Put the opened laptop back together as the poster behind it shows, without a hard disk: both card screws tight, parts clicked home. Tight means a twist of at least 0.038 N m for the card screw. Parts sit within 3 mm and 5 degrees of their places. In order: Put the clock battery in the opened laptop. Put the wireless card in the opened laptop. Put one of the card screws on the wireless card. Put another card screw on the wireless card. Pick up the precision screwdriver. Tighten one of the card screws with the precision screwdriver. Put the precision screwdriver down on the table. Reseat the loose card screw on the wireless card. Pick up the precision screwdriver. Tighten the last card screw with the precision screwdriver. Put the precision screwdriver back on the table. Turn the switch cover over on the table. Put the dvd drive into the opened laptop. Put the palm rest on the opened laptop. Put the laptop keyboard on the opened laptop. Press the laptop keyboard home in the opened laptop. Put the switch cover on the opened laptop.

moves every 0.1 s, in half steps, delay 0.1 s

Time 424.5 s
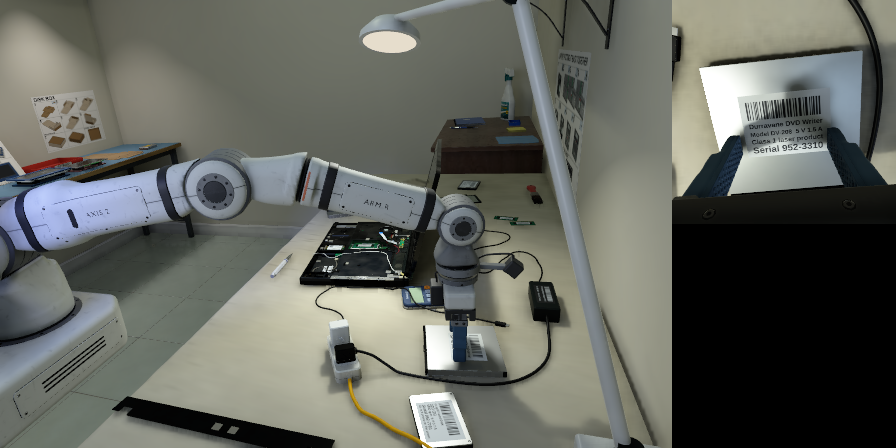C520 R541621414500600500479500402075e452535417

R472506530502522501500
R474506529502524501500
R475506527499526502500
R473506526499526502500
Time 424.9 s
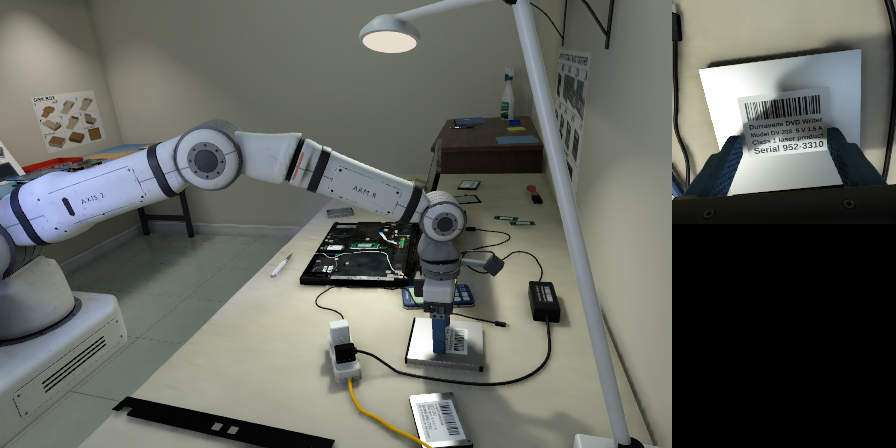C520 R537621419501600500466500406075e450528420

R470506527502524501500
R464506527502518501500
R460506528500512500500
R455506528
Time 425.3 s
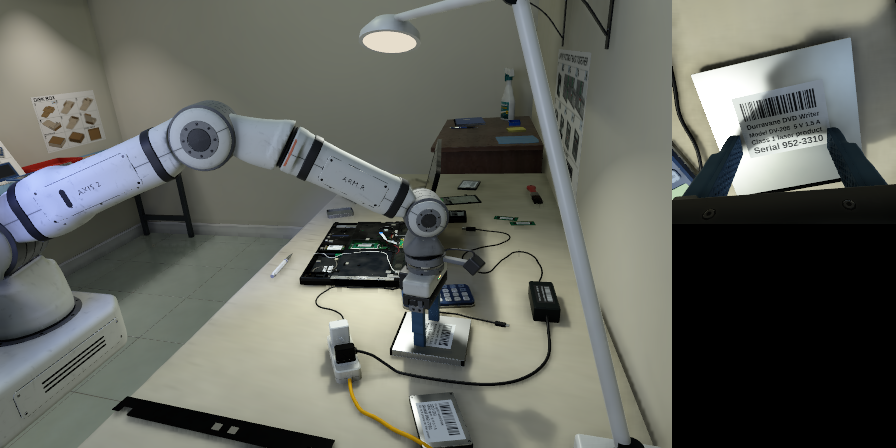C520 R531621425500600500451500413075e448521422

R453504529
R453506529501500503500
R453506529
R453504529
